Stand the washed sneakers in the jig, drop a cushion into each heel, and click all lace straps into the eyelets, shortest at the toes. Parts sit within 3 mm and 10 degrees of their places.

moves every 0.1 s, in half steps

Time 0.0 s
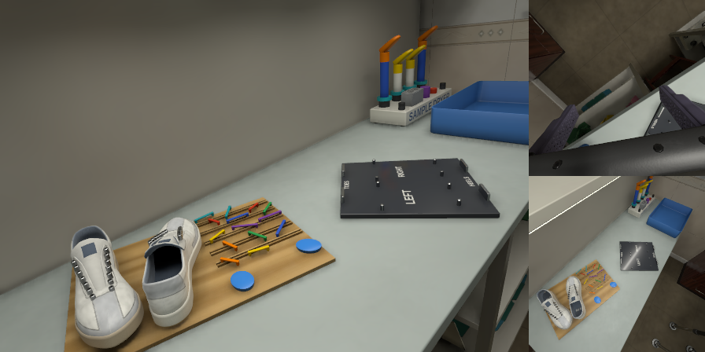C524 R656533368500600499404500471110e719495308

hold
B503501502
B510505509
B521510518
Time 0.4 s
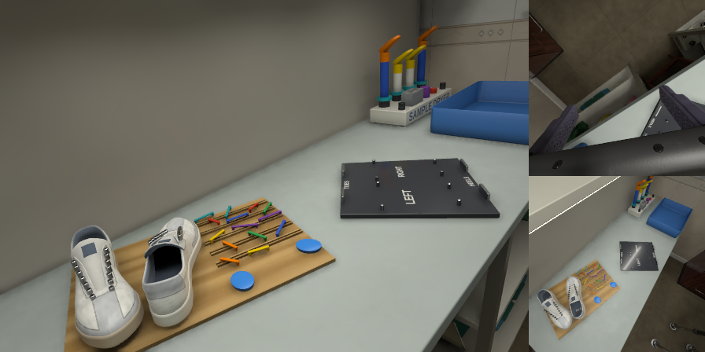C524 R652532370500600499405499469110e717495309

B531515528
B541519536
B548523542
B554527547
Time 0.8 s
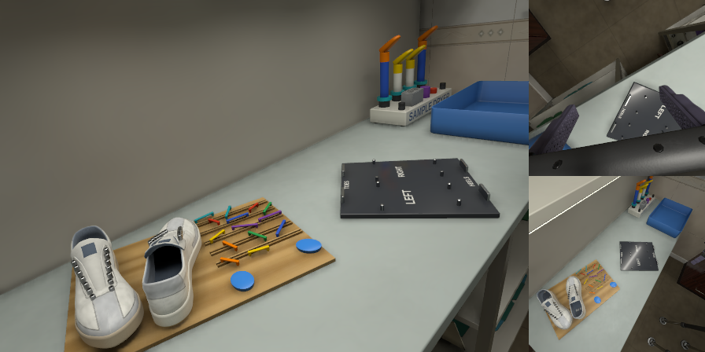C524 R620533382500600499409499459110e694495327

B557530551
B559531553
B560530553
B559529552
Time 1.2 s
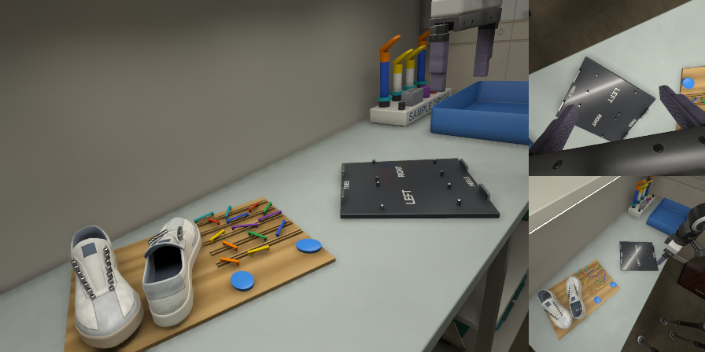C524 R572533392500600499416500445110e655495349

B556528550
B550526545
B543522539
B535517531
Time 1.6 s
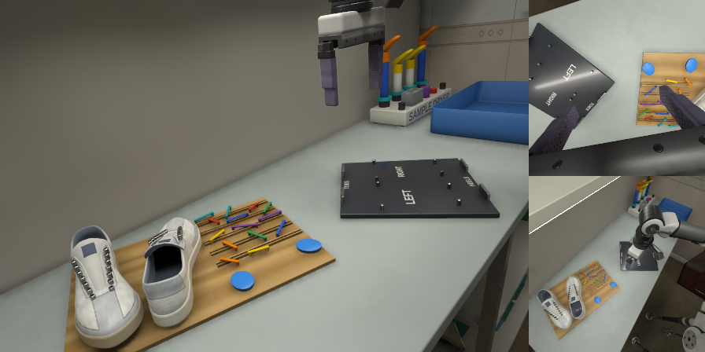C524 R533533394501600499424500435110e619495364

B527512523
B517508515
hold
hold
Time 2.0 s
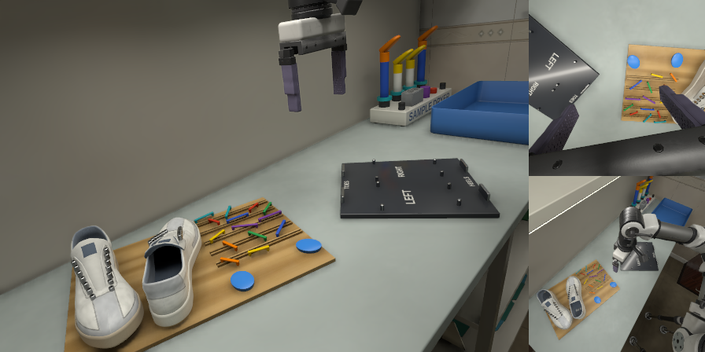C524 R521533394501600499427500432110e605495368

hold
hold
hold
hold
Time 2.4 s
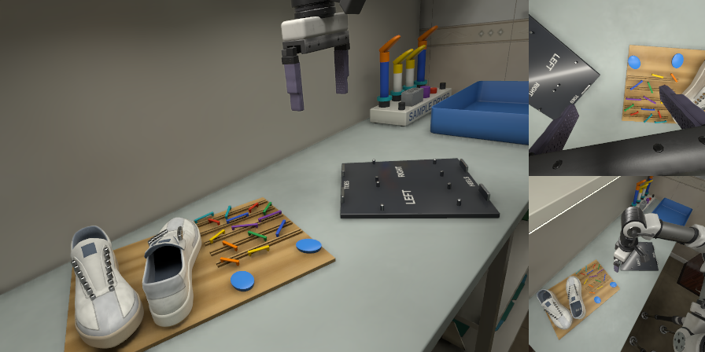C524 R522533394500600499427500432110e605495367

hold
E497502
E479511
E450526
E423540
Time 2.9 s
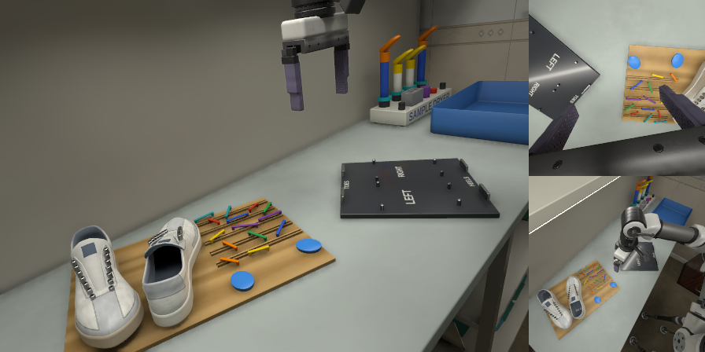C524 R522533394500600499427500432110e605495367

E411546
E423540
E451525
hold
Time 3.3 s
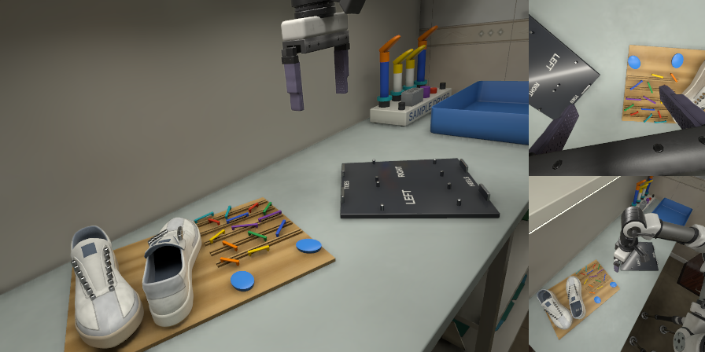C524 R522533394500600499427500432110e605495367

hold
hold
hold
hold
hold
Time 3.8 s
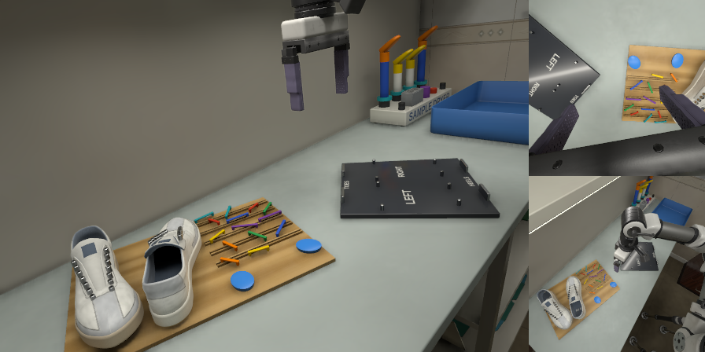C524 R522533394500600499427500432110e605495367

R471512492500502500500
R441524486500510500500
R419532481500542500500
R412534480500578500500e434492530
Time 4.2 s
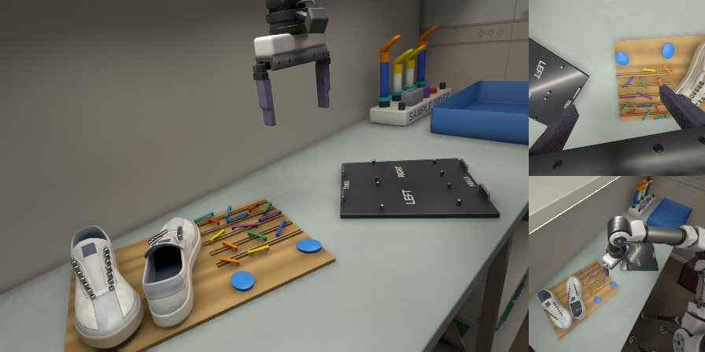C524 R509538391500600499414500449110e598493371

R417532479499596502500e435502531
R426528483501598503500e441514530
R435524485502600501500e445520527
R440524485499600502500e448516523
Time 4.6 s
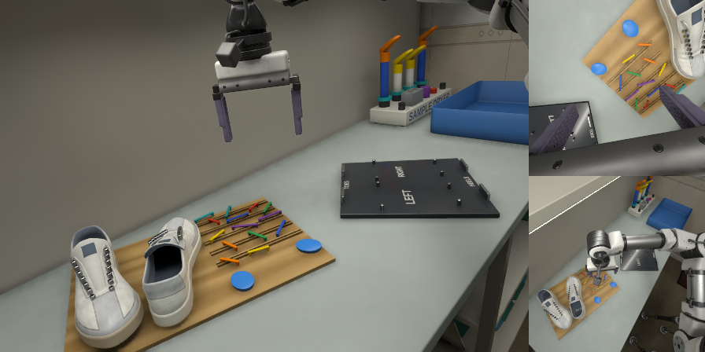C524 R494544388500600500402500519110e584495377

R441524486499600502500e451504515
R443522488502600501500e451508515
R446520487502598501500e449504511
R447522488499598502500e450512512
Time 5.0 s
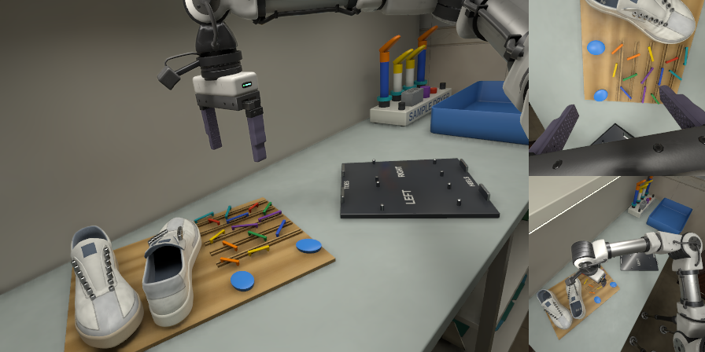C524 R482549385500600500439500579110e573497381

R446520487499600502500e450508509
R446522487500600500500e449498504
R446520487500600500500e447512507
R446522487499600502500e447516507
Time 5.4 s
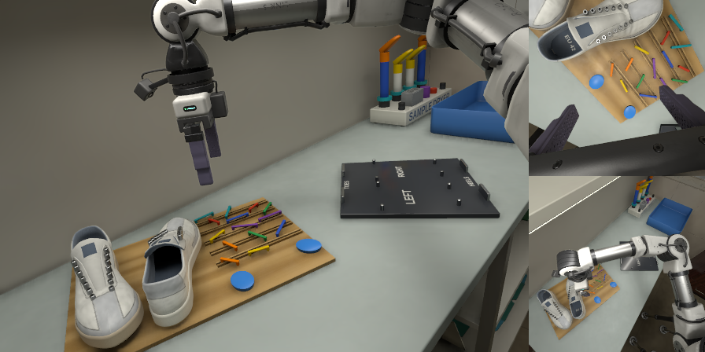C524 R470553382500600500508500600110e562498382

R443524488501600503500e447502500
R441524486500600500500e442498496
R436524483500598500500e437516500
R432530482499598502500e432522500
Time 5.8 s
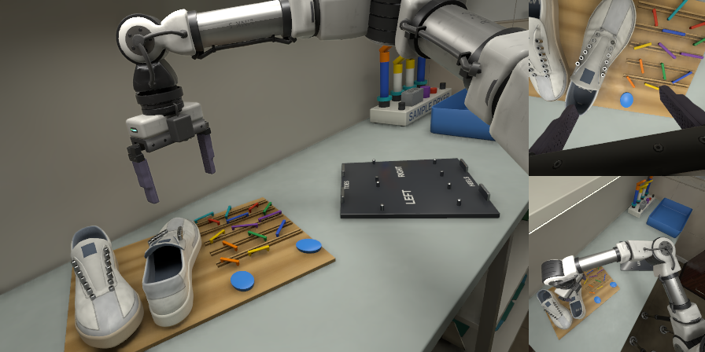C524 R457558379500600500572500569110e549500382

R423538481500598500500e424514491
R414540480500592500500
R423540481502558501500
R440536485501522503500
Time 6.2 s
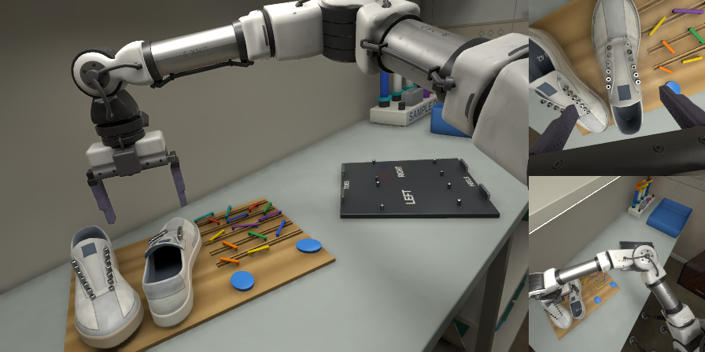C524 R441567375501600500597499524110e532503380

R468522493
R489508498500500500500
hold
hold
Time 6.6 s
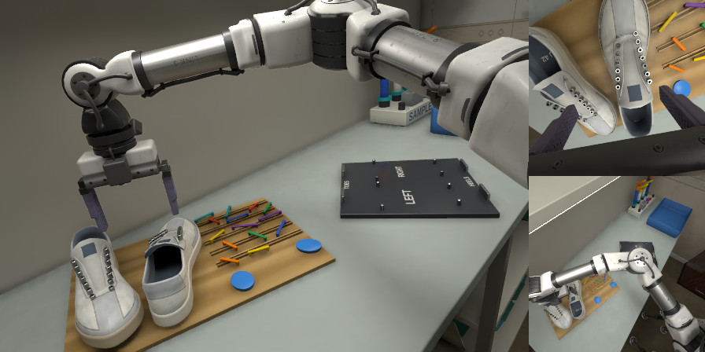C524 R439569375500600500597500523110e528505379

R514512512500502500500
R524528521500504500478
R529552525499506502500
R522570520501506503500
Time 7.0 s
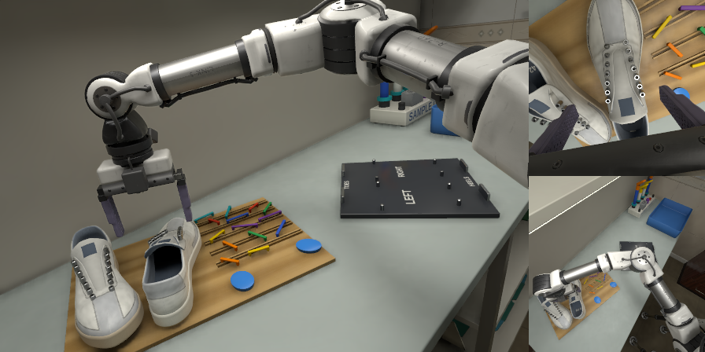C524 R443577379500600500598500520110e532508381

R514582512
R503582502500502500500
R500570500
R499550502500500500460
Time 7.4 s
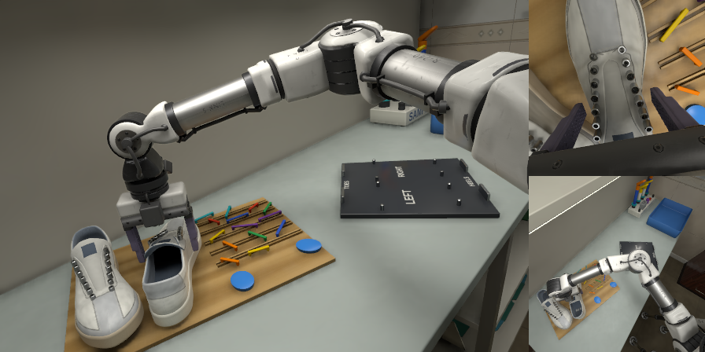C524 R444593380500600500598500518081e533515383

R500528500500500500460
R500512500500500500460
R500510500500500500490
R500512500500500500490
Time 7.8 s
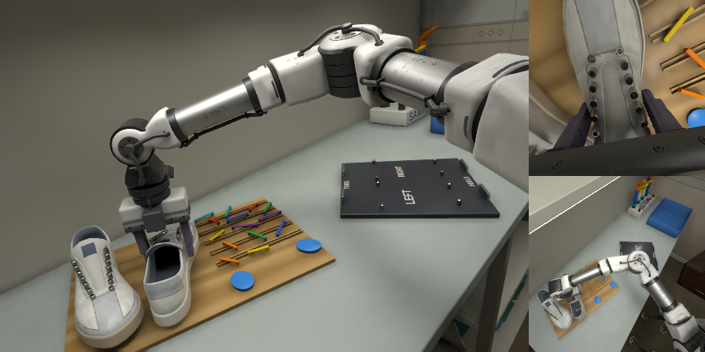C524 R444594380499600500598501518065e533517383

R500510500500500500490
R500510500500500500490
R500510500498500499490
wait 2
R498492499
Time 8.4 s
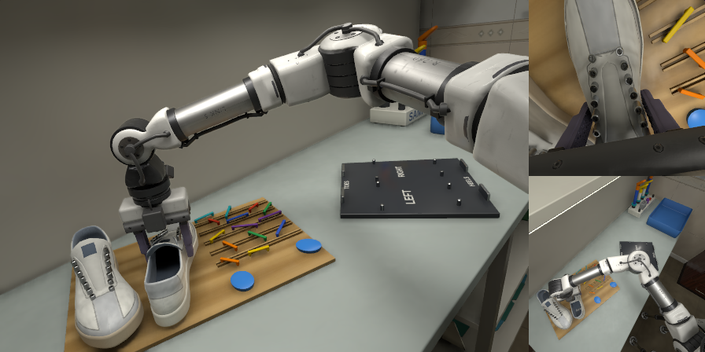C524 R444594380499600500598501519063e533517383

R501468498
R504426501500500500500
R512394504
R528386509
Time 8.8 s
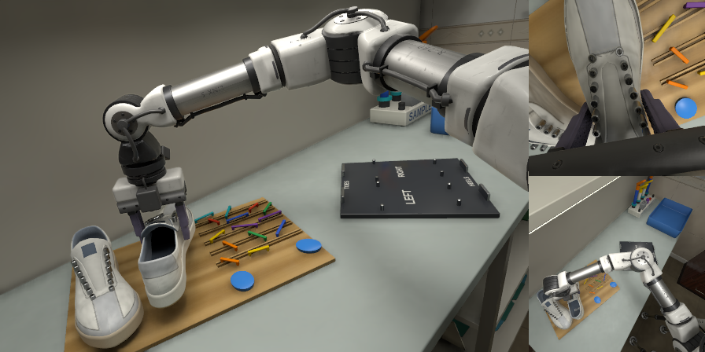C524 R445581380499600500598501518063e535510382

R547398516500498500500
R570418522500492500500
R588438527500484500500
R599462532501478498500
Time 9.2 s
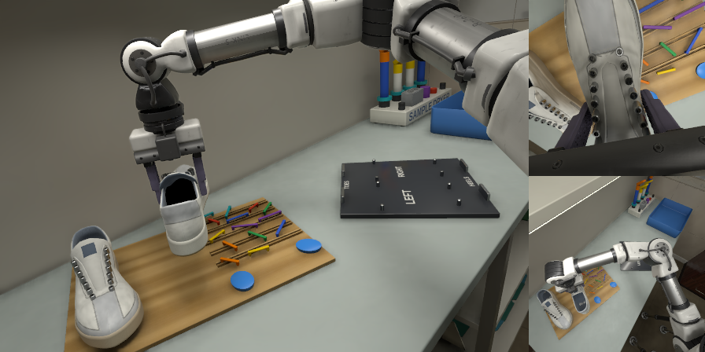C524 R459563384499600500597501524063e550500382

R605482534501476498500
R609494536498474499500e607508500
R612498535498472499500
R610498534501470498500
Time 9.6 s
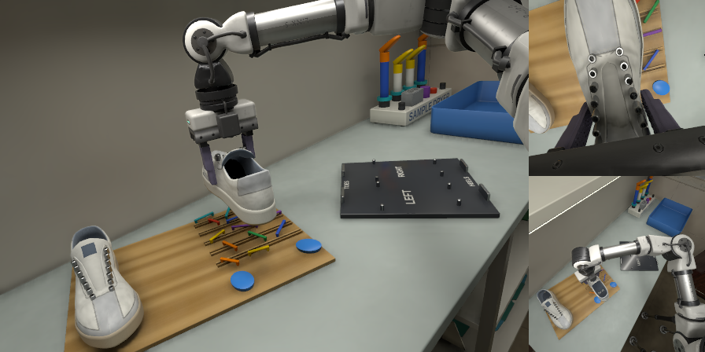C524 R479561391499600500592501540063e572500382

R608498533501468498500
R607498535500468500500
R609500536500466500500
R610498534501466498500
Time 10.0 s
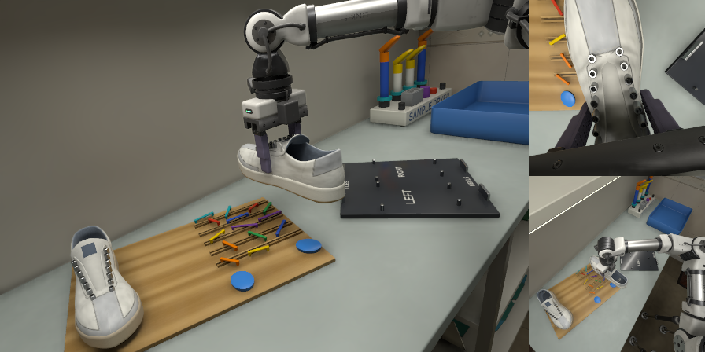C524 R505561399499600500577501564063e593503377

R610498534499466497500
R607498535499466497500
R609498536500466500500
R610498534500466500500
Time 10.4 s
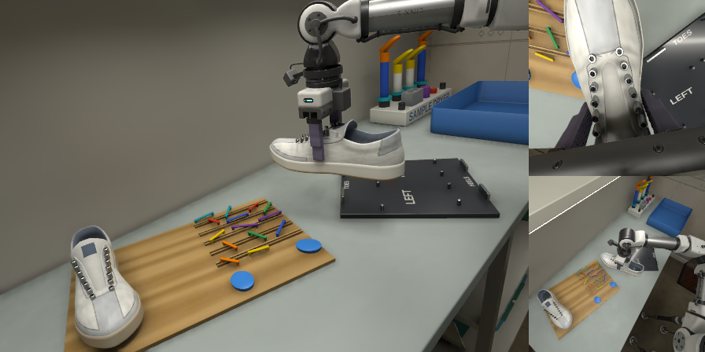C524 R528561406500600500559500581063e610507369

R610500534501468498500
R607502535501470498500
R605508534500472500500
R604524533500472500500
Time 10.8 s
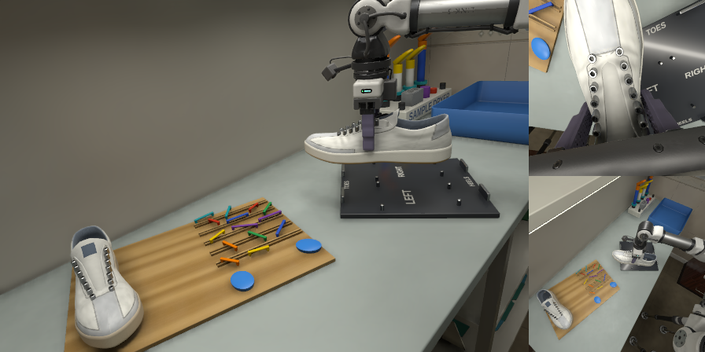C524 R551562413499600500539500592063e623511359

R596544530501476498500
R578568524501478498500
R555584519500482500500
R529576510500490500500
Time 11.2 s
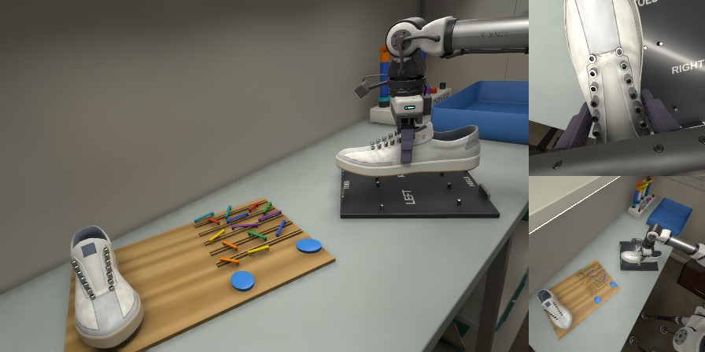C524 R568576418499600500523500597063e630520353

R512556504
R502528501
hold
R498498499
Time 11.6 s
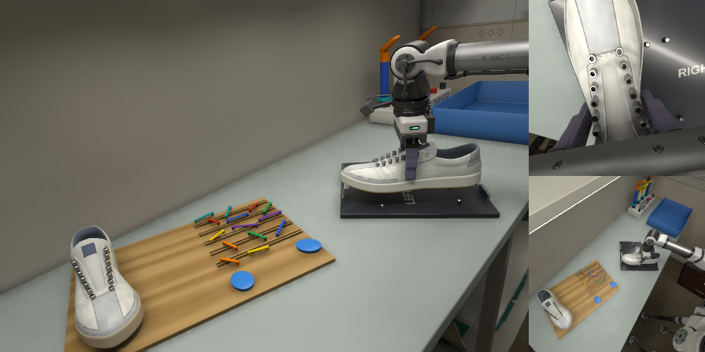C524 R570584419500600500522500598063e631524353

hold
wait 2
R509502501
R518508502
R516514501
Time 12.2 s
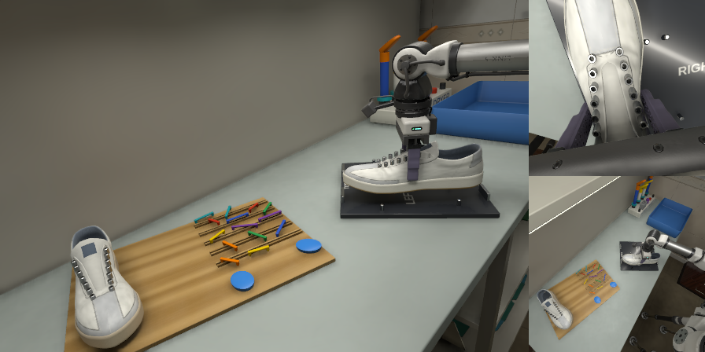C524 R571585419500600500522500598063e632524352

R504518501
R500524500e498518503
R500526500e498520503
R500524500
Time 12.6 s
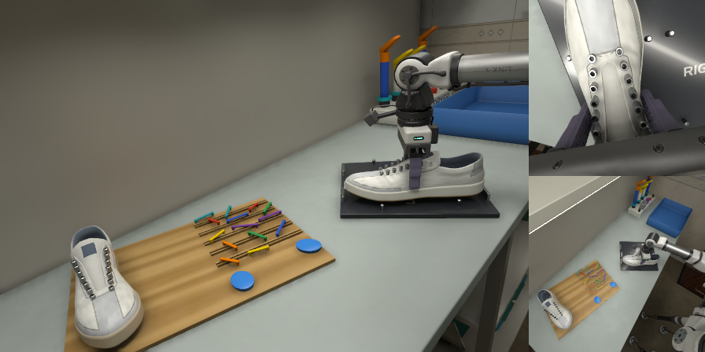C524 R572590419500600500522500598063e632528352

R500516500
R500512500
R500508500
R500504500
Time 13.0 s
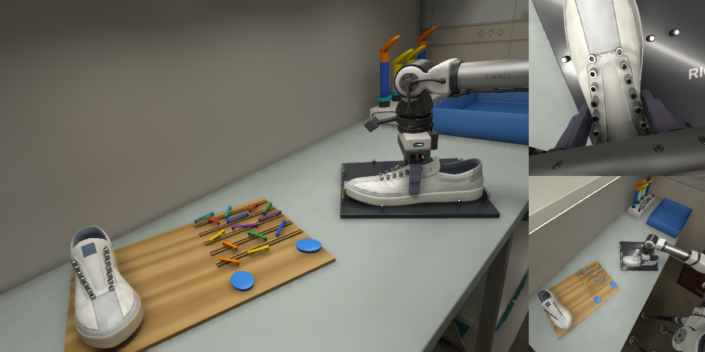C524 R572593419500600500522500598063e632529352

hold
hold
R499500497
R498498496501502498500
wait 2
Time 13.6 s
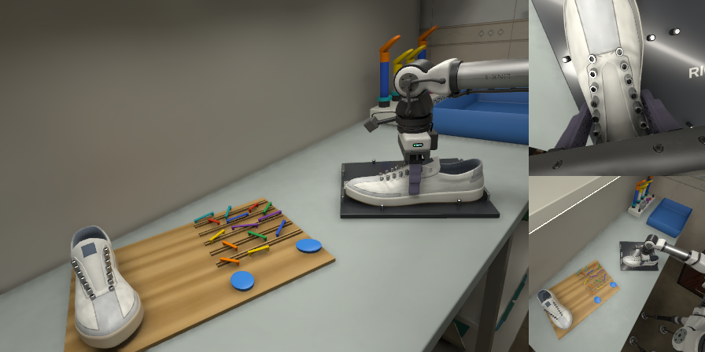C524 R572593419500600500523500597063e632529352

R498502499
R500504500
hold
hold
R500498500
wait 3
R500500500500500500523
hold
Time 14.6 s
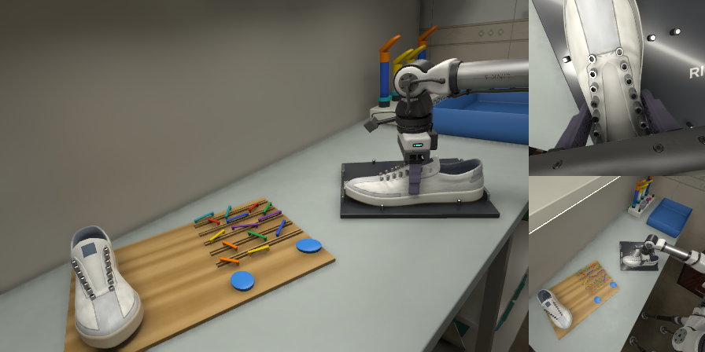C524 R572593419500600500522500597063e632529352

hold
hold
hold
hold
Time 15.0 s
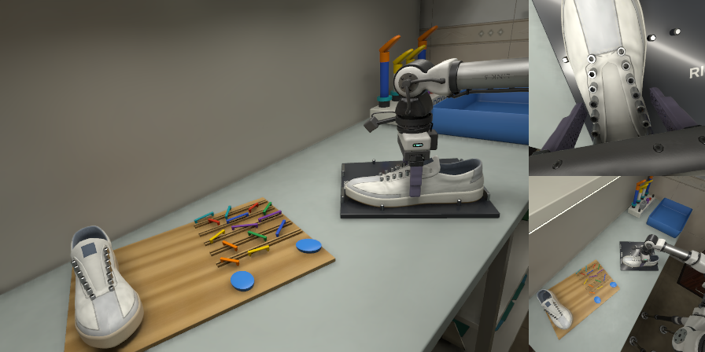C524 R572593419500600500522500597086e632529352

R500492500
R500474500
R501452498
R501432498
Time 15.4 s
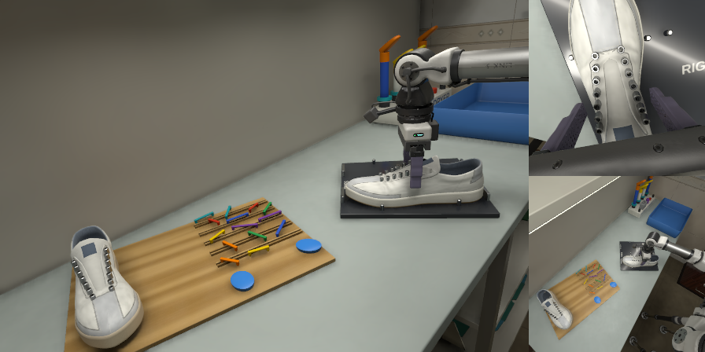C524 R572588419500600500522500597086e632526352

R493424495
R477432491
R448444484500496500500
R414456473500488500500
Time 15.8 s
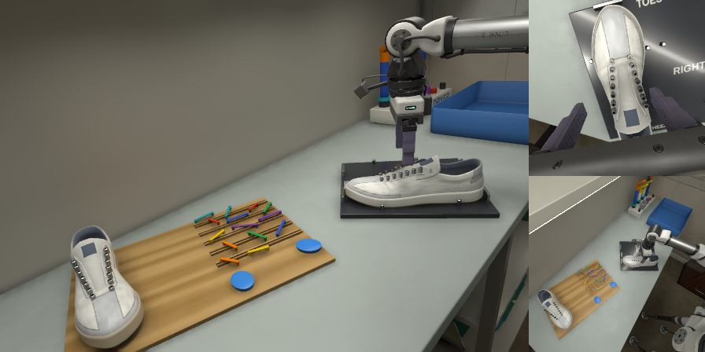C524 R564572416500600500520500598086e630518353

R388468465500478500524
R377478459500464500500
R376486458499452502500
R376492458499444502500
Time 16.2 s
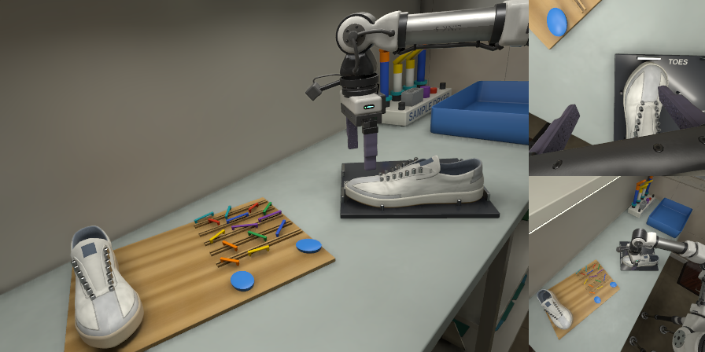C524 R539568408500600500492500600110e620515363

R376496458500438500500
R375498460500434500500
R376500461500432500500
R377500459500428500500
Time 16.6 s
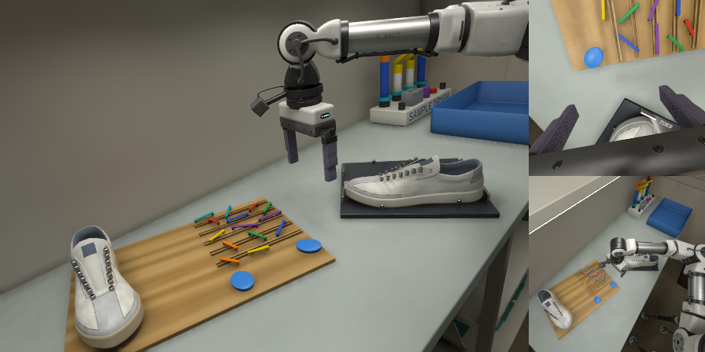C524 R515567400500600500451500587110e602515376

R376500458500426500500e397514548
R376500458499424502500
R376502458499424502500
R376500458500424500500
